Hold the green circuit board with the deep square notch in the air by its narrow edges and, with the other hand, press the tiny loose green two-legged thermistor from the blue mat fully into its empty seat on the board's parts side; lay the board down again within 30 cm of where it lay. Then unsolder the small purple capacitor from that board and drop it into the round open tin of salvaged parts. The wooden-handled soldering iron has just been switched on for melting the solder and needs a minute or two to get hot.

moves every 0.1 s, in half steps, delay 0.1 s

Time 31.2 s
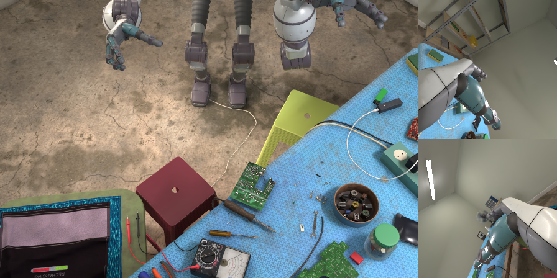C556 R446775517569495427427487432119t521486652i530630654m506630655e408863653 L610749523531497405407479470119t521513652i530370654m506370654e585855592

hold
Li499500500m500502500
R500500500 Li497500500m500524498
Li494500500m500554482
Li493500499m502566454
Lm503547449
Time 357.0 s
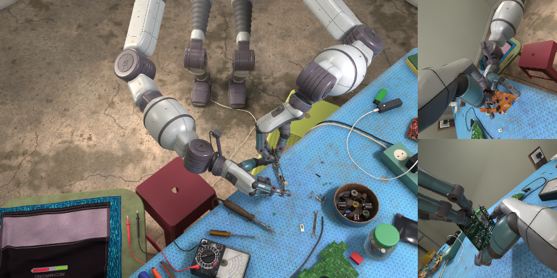C556 R552827439595525520524486404077t521491652i522622655m508554592e434828549 L545804445508590458599499515000t520452653i528436654m505436655e627801548

Rt500501500
hold
Ri500495501
Ri500494501
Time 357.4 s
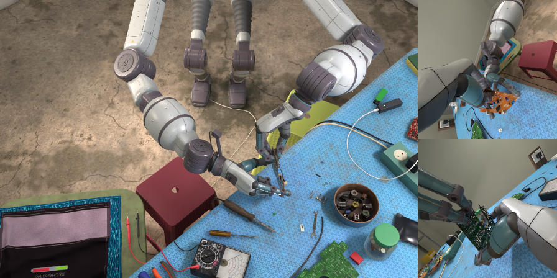C556 R552827439595525520524486404077t522491652i522621655m508554592e434828549 L545804445508590458599499515000t520452653i528436654m505436655e627801548

hold
hold
hold
Ri501494502
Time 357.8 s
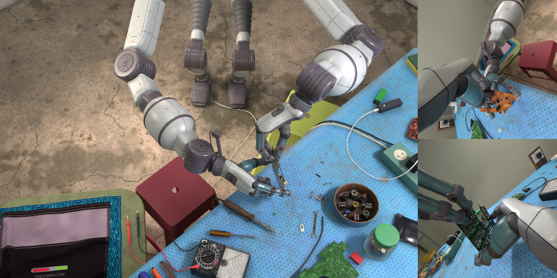C556 R552827439595525520524486404077t522490652i522620655m508554592e434828549 L545804445508590458599499515000t520452653i528436654m505436655e627801548

hold
Rt500501500i501493502
hold
hold
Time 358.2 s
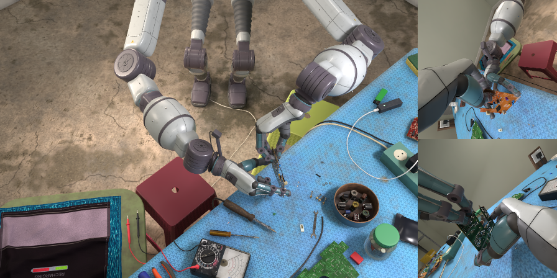C556 R552827438595525520524486404077t522490652i521621655m508554592e434828549 L545804445508590458599499515000t521452653i528435654m505436655e627801548

Ri502494501
Ri502495501
hold
Ri501496501
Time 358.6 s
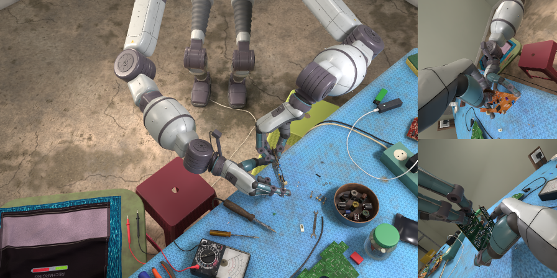C556 R552828438595525520524486404077t522490652i522621655m508554592e434828549 L545804445508590458599499515000t520452653i528436654m505436655e627801548

Rt500501500
hold
Ri501495501
hold
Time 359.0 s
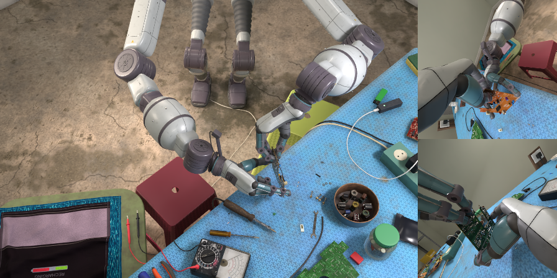C556 R552828439595525520524486404077t522491652i522621655m508554592e434828549 L545804445508590458599499515000t520452653i528436654m505436655e627801548

hold
hold
hold
Ri500494501
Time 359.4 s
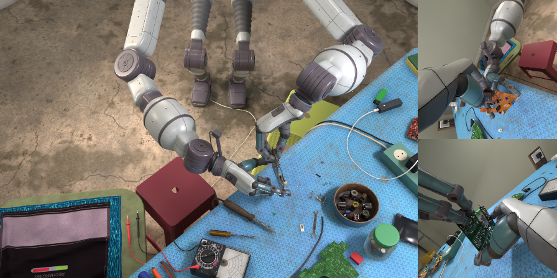C556 R552828439595525520524486404077t522491652i522621655m508554592e434828549 L545804445508590458599499515000t520452653i528436654m505436655e627801548

Rt499501500
hold
hold
Ri501494502
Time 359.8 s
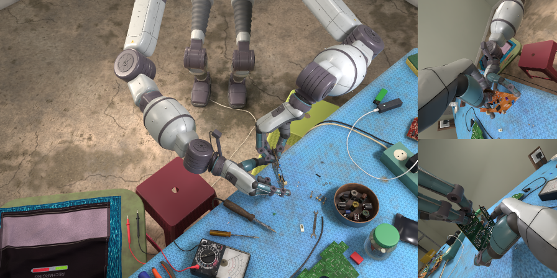C556 R552828439595525520524486404076t522491652i522620655m508554592e434828549 L545804445508590458599499515000t520452653i528436654m505436655e627801548

Ri501493502
hold
hold
Rt499495500i500509497
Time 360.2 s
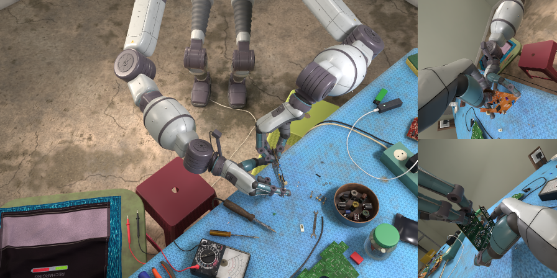C556 R552827438595525520524486404077t522491652i522621655m508554592e434828549 L545804445508590458599499515000t521452653i528435654m505436655e627801548

Ri500511497
Ri500511497
Ri500506498
Ri500499500
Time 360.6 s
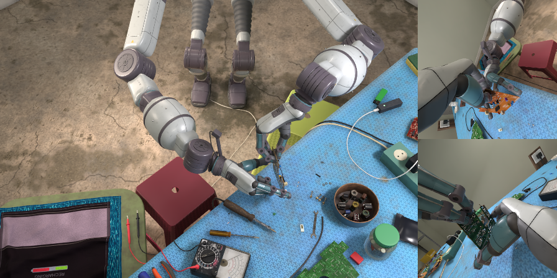C556 R552827439595525520524486404088t521486652i521633652m508554592e434828549 L545804444508590458599499515000t520452653i528436654m505436655e627801548

Ri500497501
hold
hold
hold
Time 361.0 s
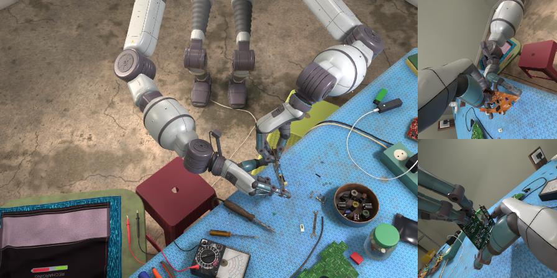C556 R552827439595525520524486404086t521486652i521628653m508554592e434828549 L545804445508590458599499515000t520452653i528436654m505435655e627801548

R502498498i501501500
R503498494
Ri501502499
R504502499 L500500500
